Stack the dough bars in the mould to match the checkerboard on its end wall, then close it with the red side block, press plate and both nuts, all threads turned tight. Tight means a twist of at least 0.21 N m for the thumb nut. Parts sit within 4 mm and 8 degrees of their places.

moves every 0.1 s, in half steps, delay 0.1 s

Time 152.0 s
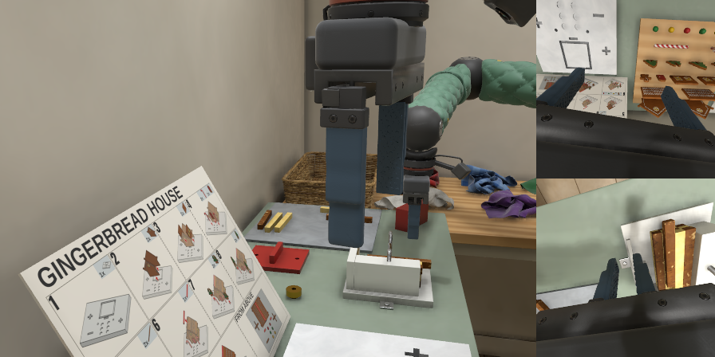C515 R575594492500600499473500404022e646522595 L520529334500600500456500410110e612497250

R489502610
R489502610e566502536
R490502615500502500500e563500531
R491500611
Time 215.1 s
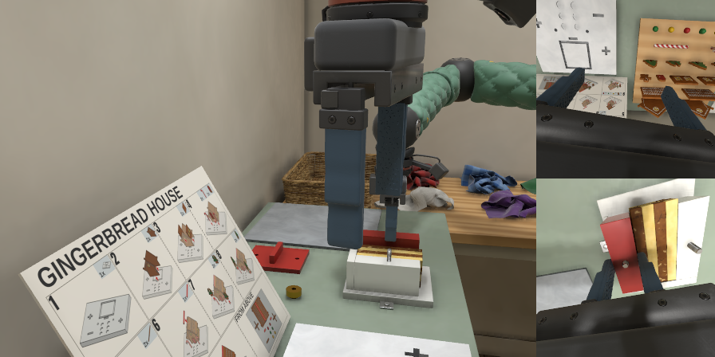C515 R563593482499600500474500403034e633522587 L520529334500600500456500410110e612497250

R504508501
R504506501
R502502501
R503500499502500501510
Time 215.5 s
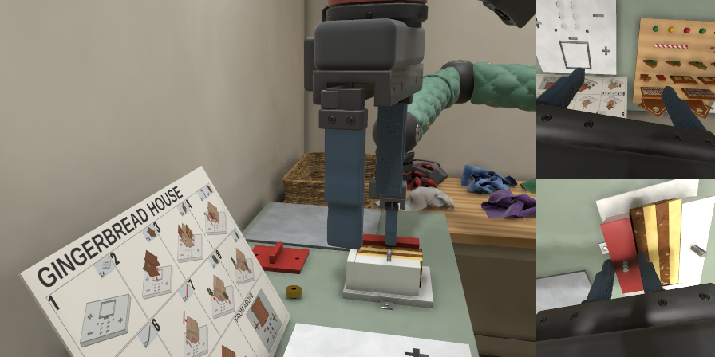C515 R563595482500600500474500403034e633523587 L520529334500600500456500410110e612497250

R503500499
hold
hold
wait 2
R501486503500502500500
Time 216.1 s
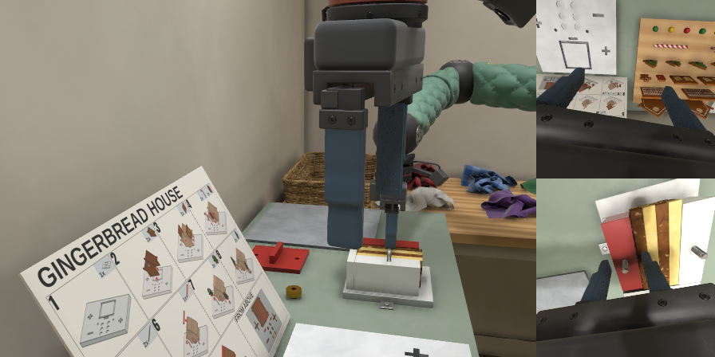C515 R563595482499600501474501403044e633523586 L520529334500600500456500410110e612497250

R501474503500508500488
R495474503497520501500
R487484506497530501500
R475492513500536500500
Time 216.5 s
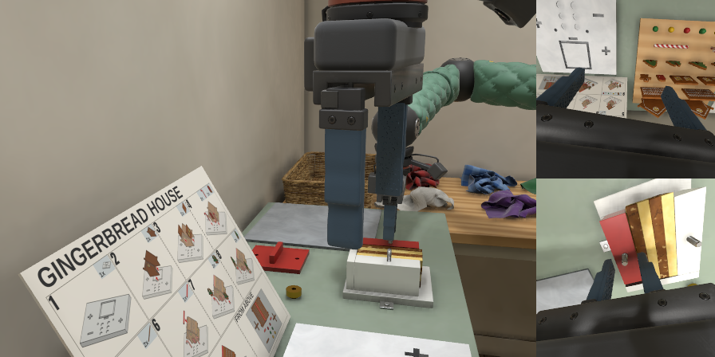C515 R562591483499600500463500407032e633522586 L520529334500600500456500410110e612497250

R461494517500538500500e483496486
R445500520500538500500
R433502525500540500500
R438506524500540500500
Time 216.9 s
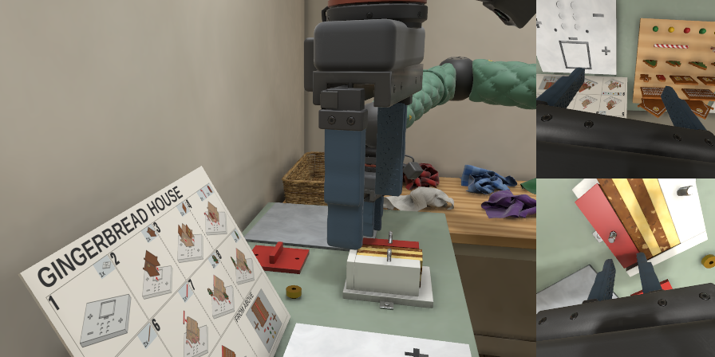C515 R551592487500600500439500421032e630522584 L520530334500600500456500410110e612497250

R444504522499538502500
R451504520499538502500
R452504518500538500500
R451506520500538500500
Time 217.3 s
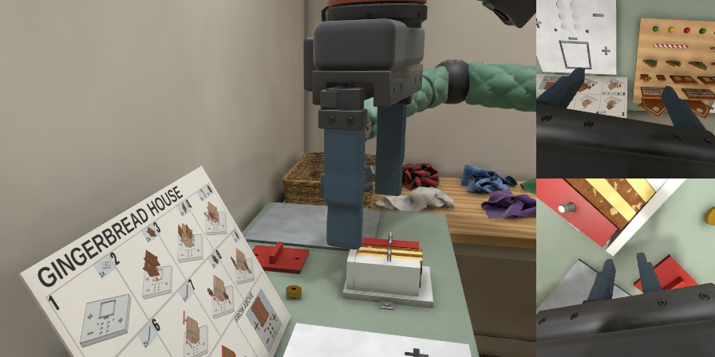C515 R539593491500600500419500441032e627523581 L520529334500600500456500410110e612497250

R450506519500538500500
R450504519499540502500
R450504519499540502500e473506474
R451504520499538502500e475504475
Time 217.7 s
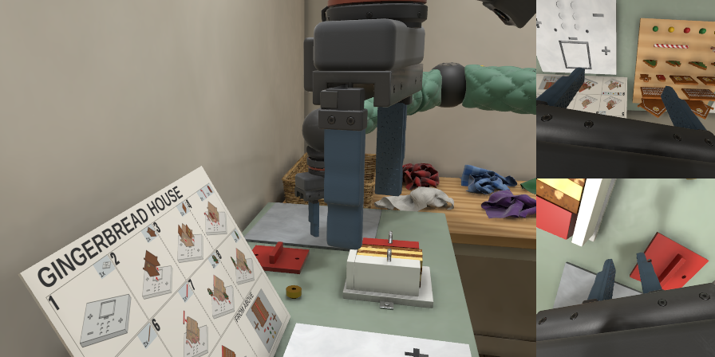C515 R528595495500600500406500466032e623524578 L519530334500600500456500410110e612497250

R450504519500538500500
R443506521500538500500
R435506525500538500500
R439510526501540503500
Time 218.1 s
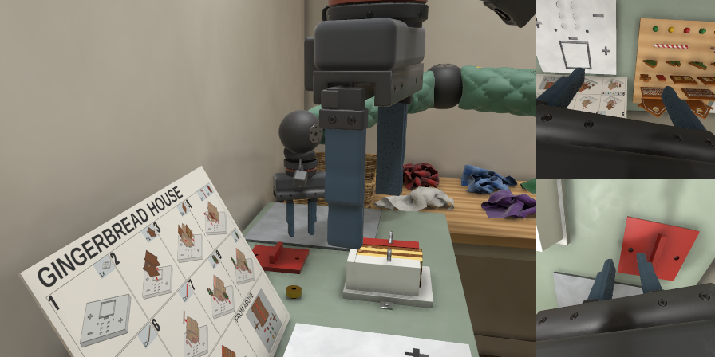C515 R516597499501600499400501493032e618526573 L520529334500600500456500410110e612497250

R447512521501540503500
R463510515499536502500
R478510510500532500500
R490508505500526500500
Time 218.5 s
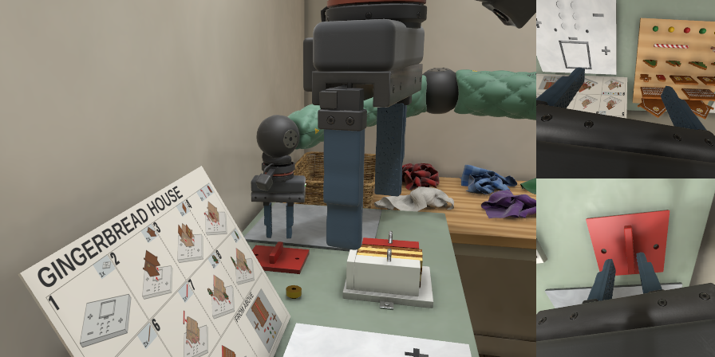C515 R507600502500600499402500520032e615528569 L520529334500600500456500410110e612497250

R497508501500516500500
R502504501
hold
hold
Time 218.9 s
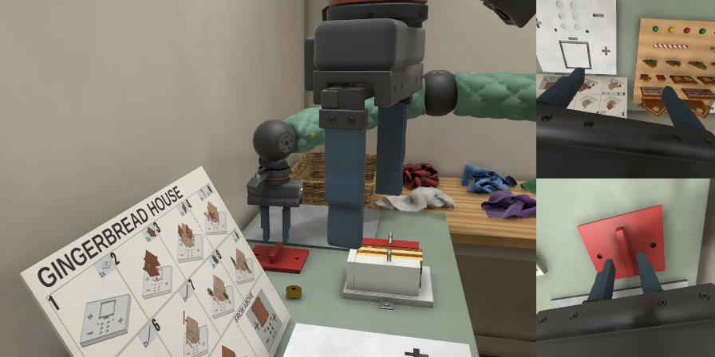C515 R506601503500600499404501526032e614529568 L520529334500600500456500410110e612497250

R502512501501500503500
R502528501501502503500
R504538501
R504530501
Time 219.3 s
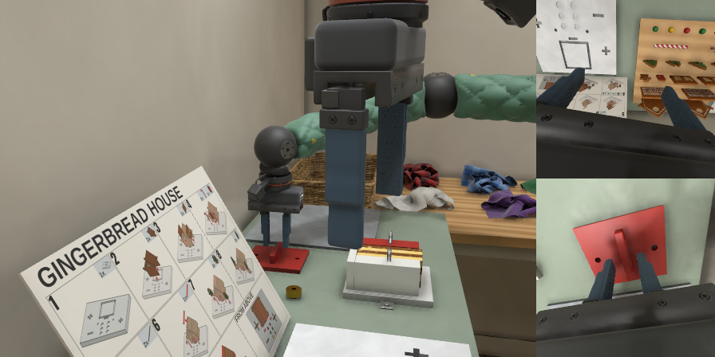C515 R506606503499600500404499527032e614531568 L520529334500600500456500410110e612497250

R504518501
R502506501
hold
R502498501500500500474
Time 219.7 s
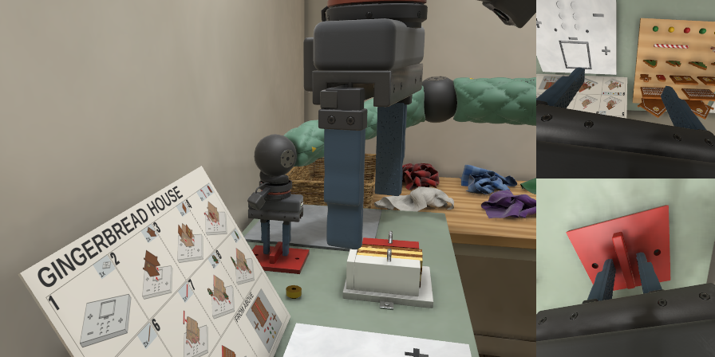C515 R506609503500600500404500527032e614533568 L520529334500600500456500410110e612497250

hold
hold
hold
hold
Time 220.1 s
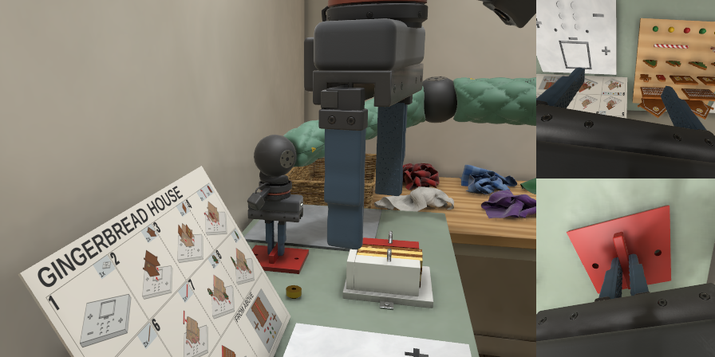C515 R506609503500600500404500527011e614533568 L520529334500600500456500410110e612497250

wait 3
R504480501500498500500
R504462499500492500500
R507450498500482500500
R515450494500472500500
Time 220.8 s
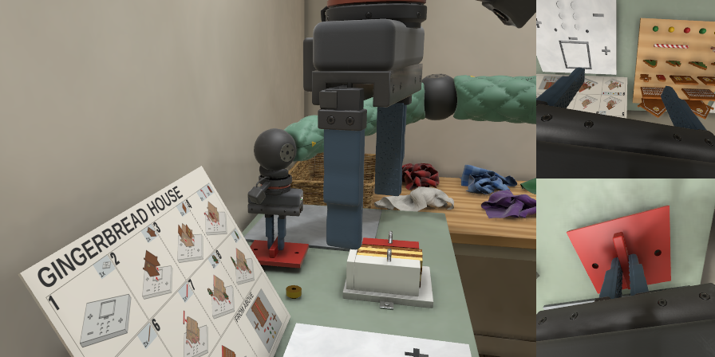C515 R507604503500600500402500521011e614530569 L520529334500600500456500410110e612497250

R522450490500464500500
R528452486500462500500e502476501
R538460481500462500500
R548464476500462500500
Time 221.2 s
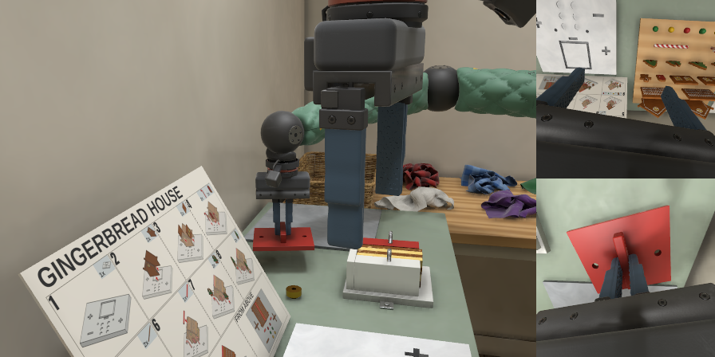C515 R512595499499600500400499495011e617524571 L520529334500600500456500410110e612497250

R556470470500460500500
R559472467500460500500
R561476467500462500500
R559478467501462498500
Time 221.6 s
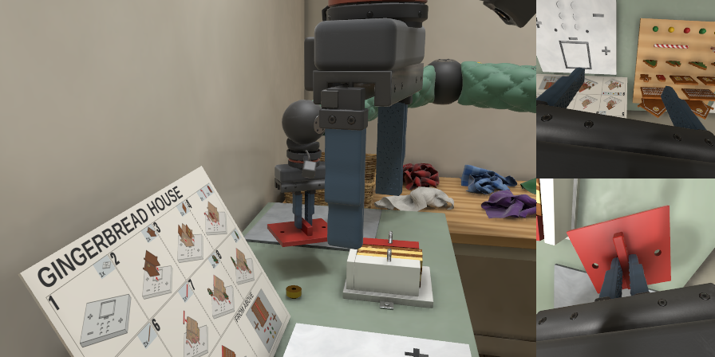C515 R523590493499600500406499467011e620521575 L520529334500600500456500410110e612497250

R559478467501462498500
R559478467500460500500
R561476469498460499500
R561476469498462499500
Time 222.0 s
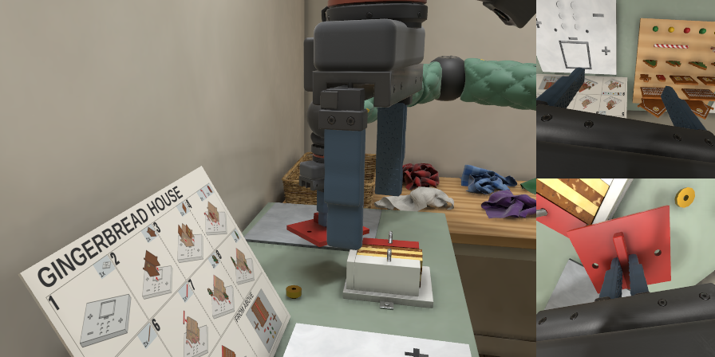C515 R535586486499600500419500442011e623520577 L520529334500600500456500410110e612497250

R559478469500462500500e502490501
R559478467500462500500e499490497
R565476462501460498500e499488497
R569478462501460498500
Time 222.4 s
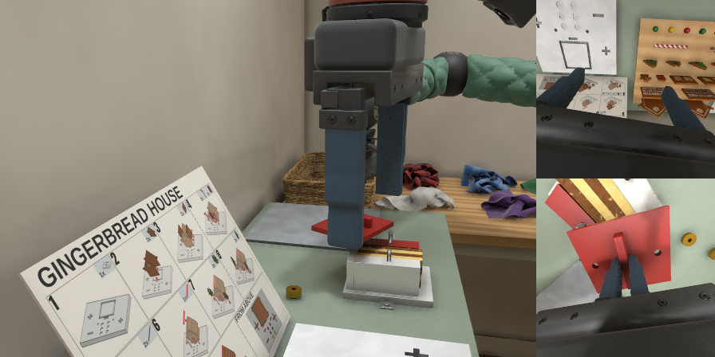C515 R547582479499600500438500422011e625517579 L520529334500600500456500410110e612497250

R566482465500460500500
R558488470500462500500
R543498478501464498500
R530506485501466498500
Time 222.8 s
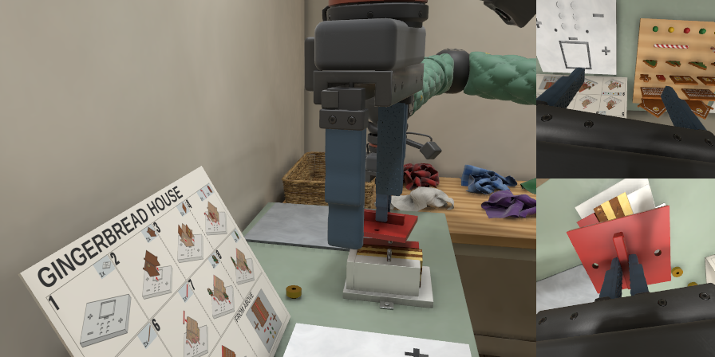C515 R559580472500600501462500408011e626516579 L520529334500600500456500410110e612497250

R515514494498476499500
R507516498500486500500
R504510501500494500500
hold
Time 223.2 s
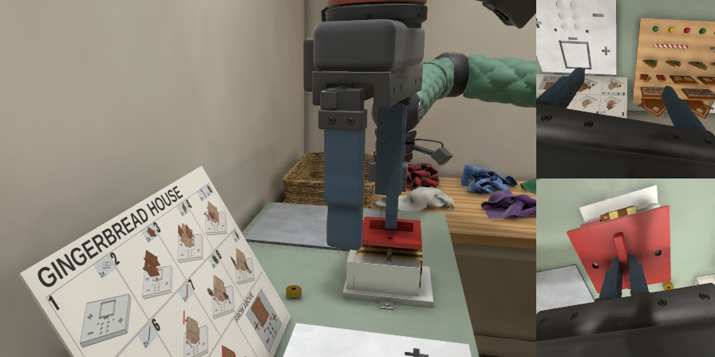C515 R560583471500600501473501404011e625518579 L520529334500600500456500410110e612497250

hold
hold
R502498501
R502504501
R502508501
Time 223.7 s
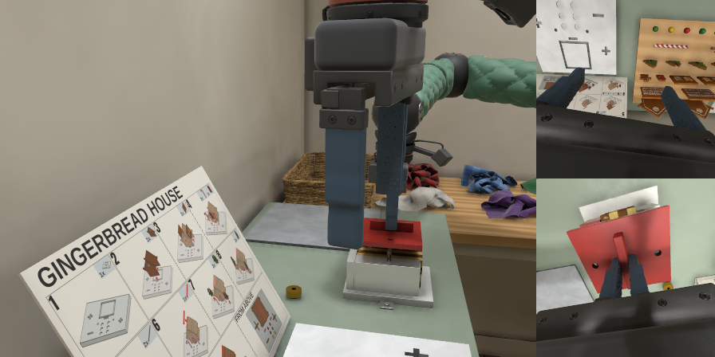C515 R560584471500600500473500404011e625519579 L520529334500600500456500410110e612497250

R502508501497500501500
R502506501
R502506501
R502506501
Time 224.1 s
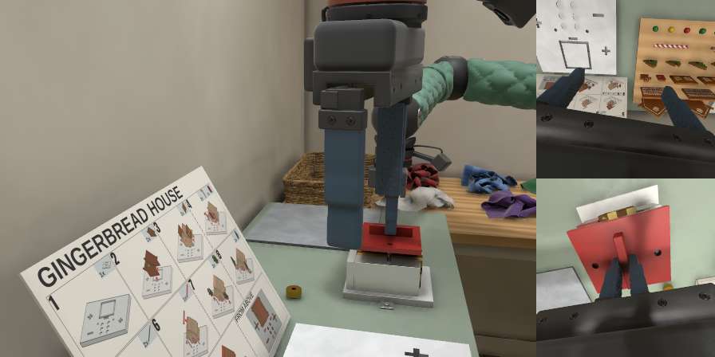C515 R560586471500600499473499404011e625520580 L520529334500600500456500410110e612497250

R502506501
R504506501
R504508501
R504508501
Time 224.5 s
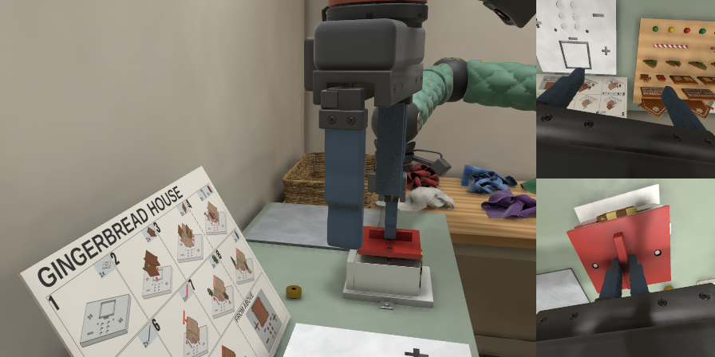C515 R560588471500600499473499404011e625522580 L520529334500600500456500410110e612497250

R502508501
R502506501
R502506501
R504504501
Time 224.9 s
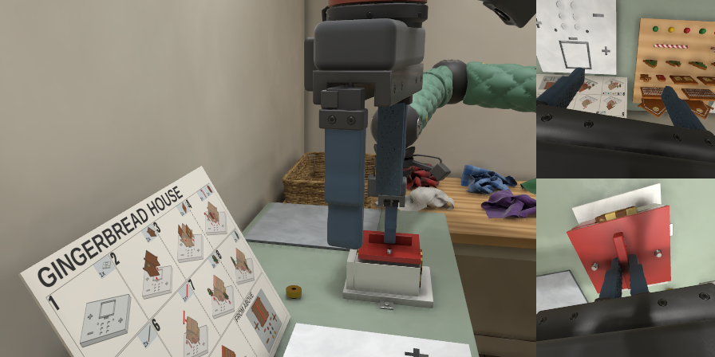C515 R560590471500600499473499404011e625523580 L520529334500600500456500410110e612497250

R504502501
R504502501500500500511
hold
hold
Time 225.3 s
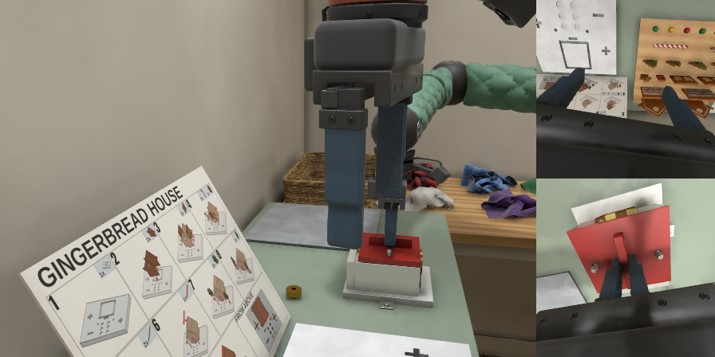C515 R560592471500600499473499404019e625524580 L520529334500600500456500410110e612497250

hold
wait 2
R502480501e492488491
R498462499500500500523
R475452494502502501500
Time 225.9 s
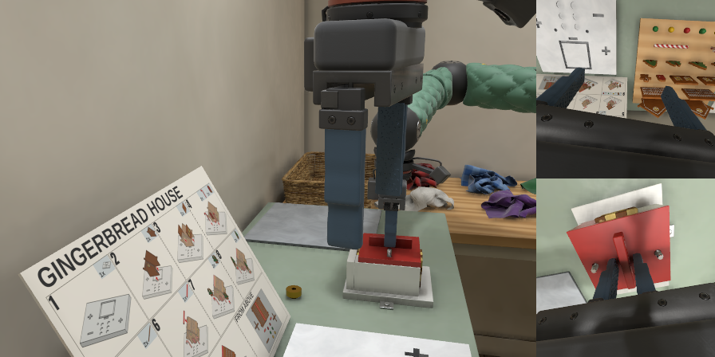C515 R560589471500600499473499404022e625521579 L520529334500600500456500410110e612497250

R449460488502504501500
R423490483500504500500
R409520481500504500500
R407542482500504500500
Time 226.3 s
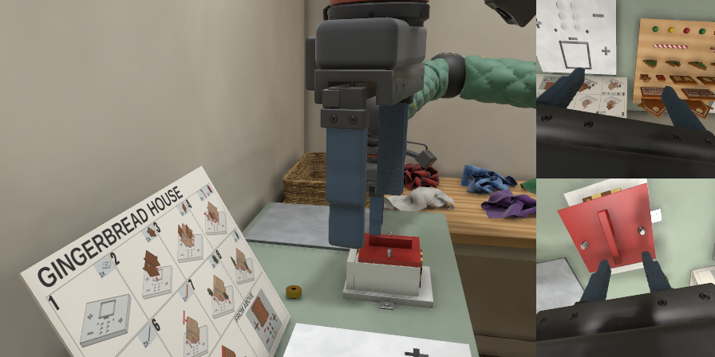C515 R548585468500600500471500404045e617520572 L520529334500600500456500410110e612497250

R407544482499504502500
R409546481499504502500
R411544482
R415544483501502503500e451526431
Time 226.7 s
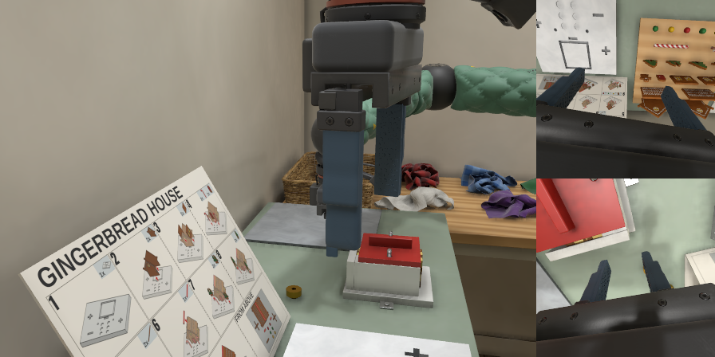C515 R528594464501600500469500405045e608527560 L519529334500600500456500410110e612497250

R425544484e456528435 Le484514503
R447538489499502502500
R472530495499504502500
R491516501
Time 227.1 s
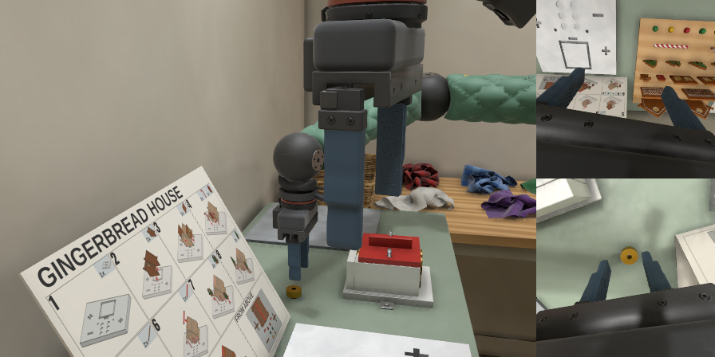C515 R514603461500600500467500406045e602531552 L519530334500600500456500410110e612497250

hold
hold
R502498501
R502500501
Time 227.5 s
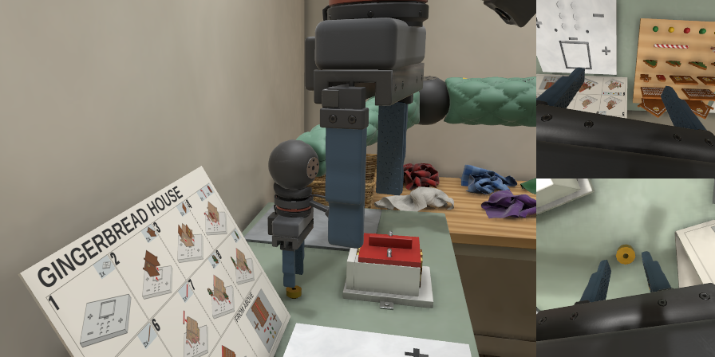C515 R513605461500600500466500406045e602531551 L520529334500600500456500410110e612497250

R502514501
R502526501
R502532501
R502524501500500500500
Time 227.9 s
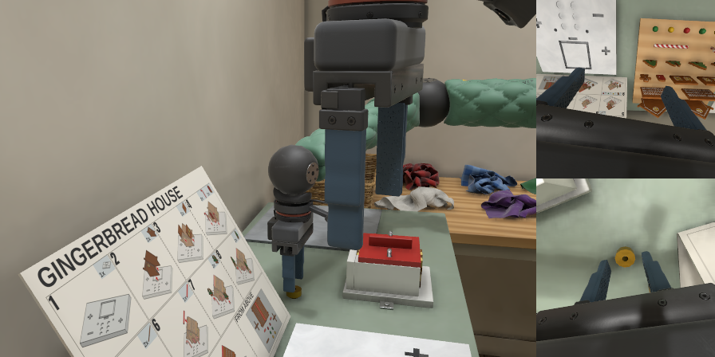C515 R513609461500600500466500406045e602534551 L520530334500600500456500410110e612497250

R504514501
R504504501
hold
R502498501500500500475
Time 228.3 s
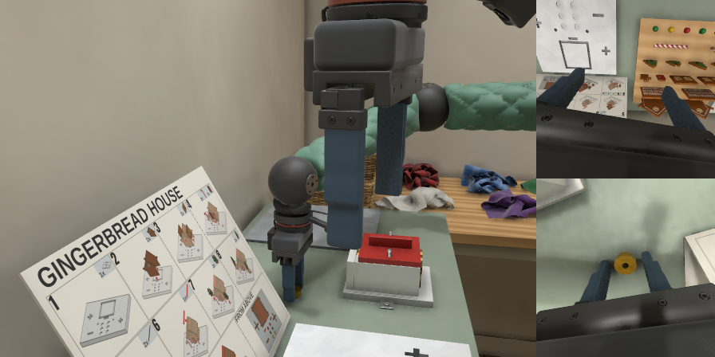C515 R513612462500600500466500406045e601535551 L520529334500600500456500410110e612497250

hold
hold
hold
hold
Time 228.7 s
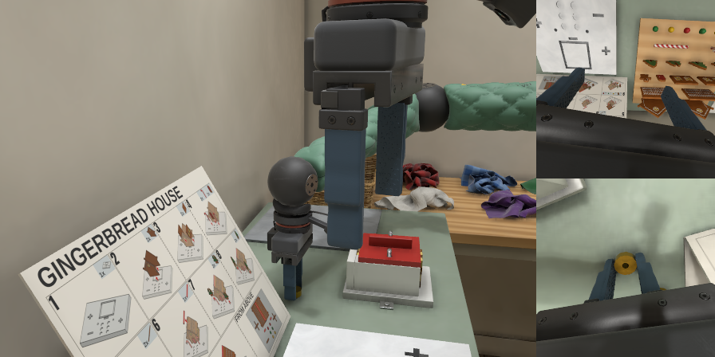C515 R513612461500600500466500406029e601535551 L520529334500600500456500410110e612497250

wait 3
R504478501
R504456501
R510428503500498500500
R519414506500494500500
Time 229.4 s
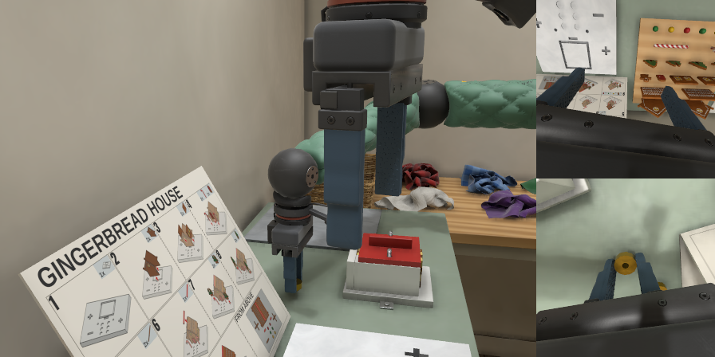C515 R514605462500600500467500406029e602532552 L520530334500600500456500410110e612497250

R543412518500492500500
R568426531498494499500
R584448538498494499500
R594464541500494500500
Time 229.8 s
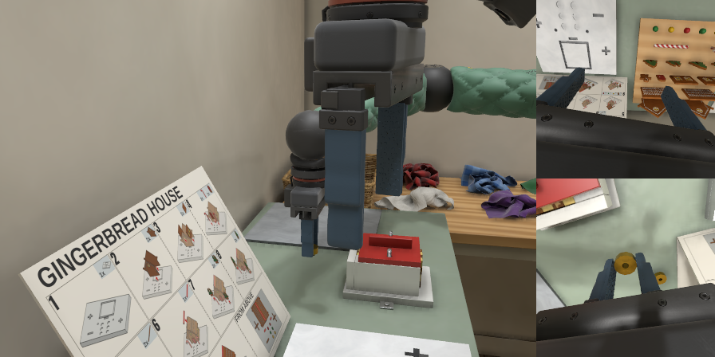C515 R525590467500600500471500404029e609524562 L520529334500600500456500410110e612497250

R600470541501492498500
R600472541501494498500e551482557
R600472541499494497500
R598474540498494499500
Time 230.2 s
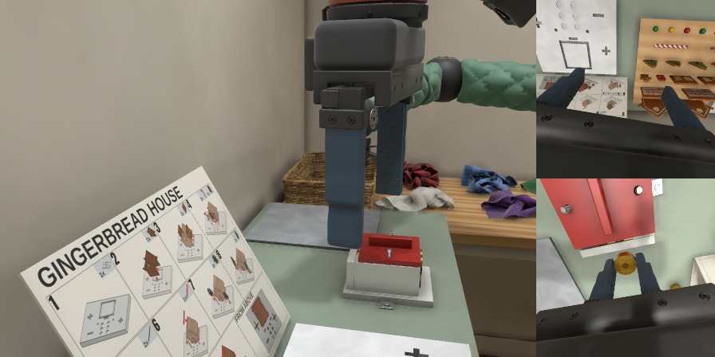C515 R545584475500600500476500403029e622519576 L520529334500600500456501410110e612497250

R595482539500494500500
R587492537501494498500
R559510526501494498500
R531522514
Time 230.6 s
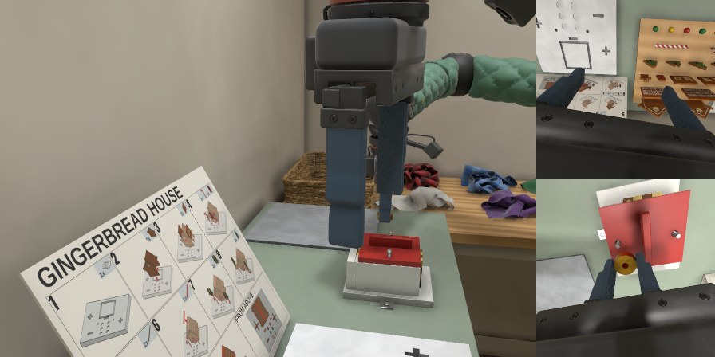C515 R562583482500600500480500402029e633519586 L520529334500600500456500410110e612497250

R511518504
R504506501
R502498501500498500500
R504496501
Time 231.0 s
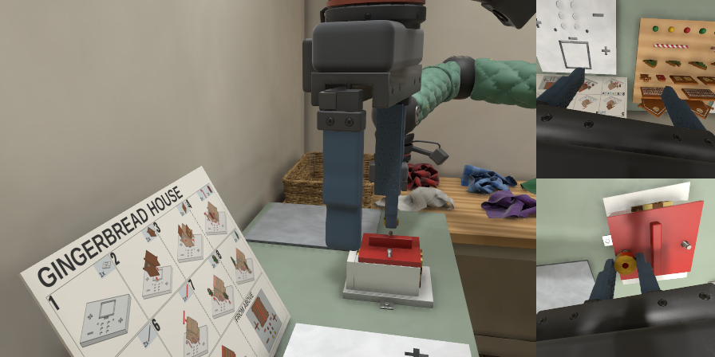C515 R563586482500600500481500402029e634520587 L519530334501600500456501410110e612497250

hold
hold
hold
R502500501
R503504499
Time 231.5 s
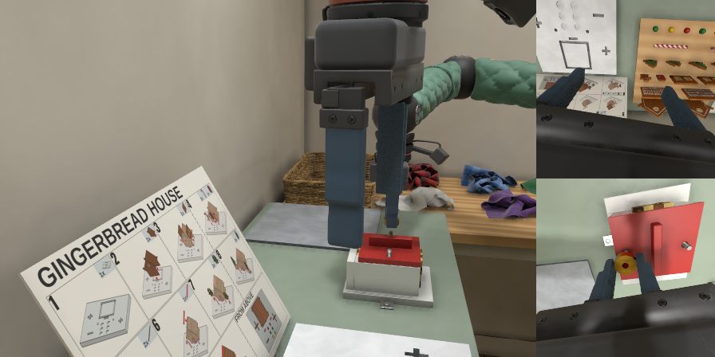C515 R563586482500600500482500402029e634520587 L520529334500600500456500410110e612497250

R503508499
R502510501
R502510501
R504508501
